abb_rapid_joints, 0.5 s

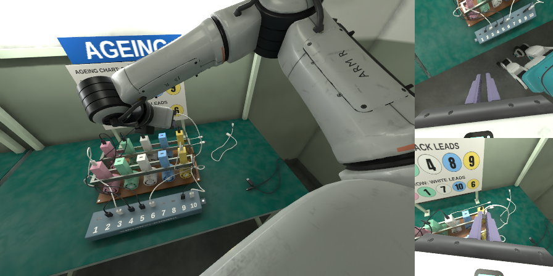R joints 120 11 -115 100 -102 94 -53, 543 -134 282, 55 -48 -69, -68 -73 -3, 11. L joints 118 67 -84 120 117 -111 25, 330 292 340, 0 0 -100, -56 -83 0, 14. Torso joints 391. Base. Head -31 42. Camera 142 -43 567, 63 -39 -67, -52 -85 0
T_ROB_R: MoveAbsJ [119.9,11.0,-115.2,99.9,-102.2,93.8,-53.1], vmax, fine, tool0;
T_ROB_R: g_MoveTo 11.3;
T_ROB_L: MoveAbsJ [118.3,67.3,-84.1,120.4,116.9,-111.0,25.0], vmax, fine, tool0;
T_ROB_L: g_MoveTo 14.4;
Set_torso [390.9];
Set_base [0.0,0.0,0.0];
Set_head [-31.3,42.1];

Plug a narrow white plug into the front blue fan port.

T_ROB_R: MoveAbsJ [115.5,6.0,-121.6,116.0,-123.7,88.5,-46.9], vmax, fine, tool0;
T_ROB_R: g_MoveTo 0.0;
Set_base [-0.2,0.0,0.0];
